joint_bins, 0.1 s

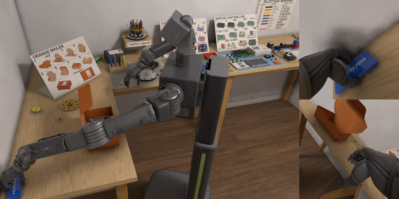R joints 42 94 -59 138 81 -32 -2, 373 -234 953, 9 11 -99, 67 73 14, 60, tips 13 3 104, 18 75 105, 3 76 105, -10 76 102, -23 77 91. L joints 84 47 -118 43 79 -33 49, 659 532 865, 5 4 -100, -82 -56 -7, 50, tips 13 -6 105, 20 -68 105, 5 -67 106, -8 -33 55, -18 -33 50. Torso joints 719. Base. Camera -58 1020 1769, 20 -79 -57, -97 -25 1

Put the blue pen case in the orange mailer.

128 128 128 128 128 128 128 190 128 128 128 128 128 128 128 128 128 128 128 128 128 128 128 128 128 128 128 128 128 128 111 128 126 128 128 128 128 128 129 128 128 128 128 128 128 128 128 128 128 128
